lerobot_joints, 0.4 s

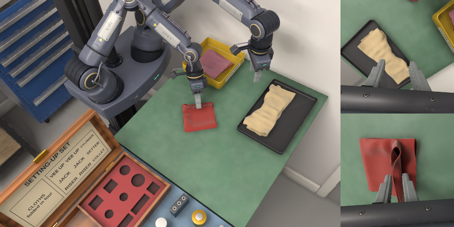R joints -84 79 -60 97 29 44 158, 432 37 36, 31 -32 -89, -63 63 -45, 19. L joints -11 46 3 52 -22 87 -120, 602 159 220, 0 0 -100, -71 70 0, 43. Torso joints 526. Camera 889 -548 1091, -41 38 -83, 78 62 -10
{"right_j1.pos": -83.9, "right_j2.pos": 79.1, "right_j3.pos": -59.8, "right_j4.pos": 97.3, "right_j5.pos": 29.1, "right_j6.pos": 44.1, "right_j7.pos": 157.7, "right_grip.pos": 17, "left_j1.pos": -10.5, "left_j2.pos": 46.0, "left_j3.pos": 3.4, "left_j4.pos": 52.3, "left_j5.pos": -22.0, "left_j6.pos": 86.8, "left_j7.pos": -119.5, "left_grip.pos": 39, "t1.pos": 525.9}

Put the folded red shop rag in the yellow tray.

{"right_j1.pos": -84.5, "right_j2.pos": 79.1, "right_j3.pos": -59.9, "right_j4.pos": 97.2, "right_j5.pos": 29.0, "right_j6.pos": 44.6, "right_j7.pos": 158.0, "right_grip.pos": 21, "left_j1.pos": -10.5, "left_j2.pos": 46.0, "left_j3.pos": 3.4, "left_j4.pos": 52.3, "left_j5.pos": -22.0, "left_j6.pos": 86.8, "left_j7.pos": -119.5, "left_grip.pos": 39, "t1.pos": 525.9}
